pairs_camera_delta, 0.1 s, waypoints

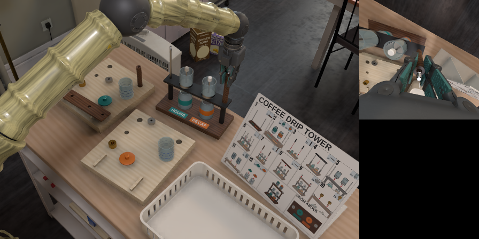R 178 -151 1432, -1 67 74, 84 41 -35, 17. Base. Camera 2089, 2 -67 -75

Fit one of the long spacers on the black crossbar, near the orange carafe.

position x=+0 y=-1 z=-1 rotation rx=+0.0 ry=+0.3 rz=+0.2 grip=+17 | base forward=+0 left=+0 turn_left=+0.0
